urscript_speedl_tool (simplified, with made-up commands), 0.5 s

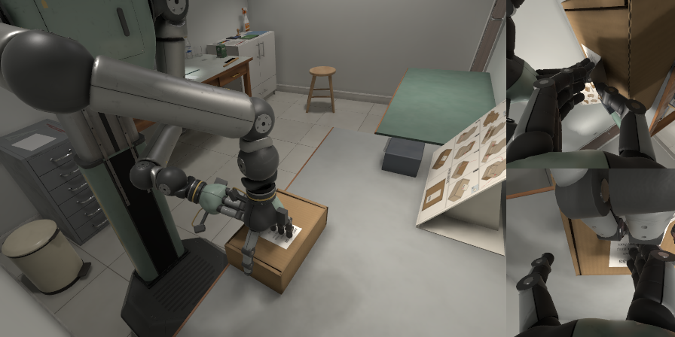R -15 514 408, 0 100 -6, 58 5 81, 118, tips 0 -69 145, 23 67 147, 0 68 147, -23 68 147. L -35 494 491, 90 34 -27, -13 81 58, 16, tips 0 17 145, 23 -15 147, 0 -16 146, -23 -16 147. Base. Camera 1388, -5 58 81, 100 9 0

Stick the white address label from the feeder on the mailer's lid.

right: speedl(in_tool([0.000, 0.000, 0.000, 0.00, 0.00, 0.00]), a=5)
right: rq_move(16)
right: set_thumb([0.000, 0.000, 0.000])
right: set_index([0.000, 0.000, 0.000])
right: set_middle([0.000, 0.000, 0.000])
right: set_ring([0.000, 0.001, -0.002])
left: speedl(in_tool([-0.008, -0.001, -0.020, 0.00, 0.00, 0.00]), a=5)
left: rq_move(222)
left: set_thumb([0.000, 0.000, 0.000])
left: set_index([0.000, 0.000, 0.000])
left: set_middle([0.000, 0.000, 0.000])
left: set_ring([0.000, 0.000, 0.000])
set_base([0.000, 0.000, 0.000])
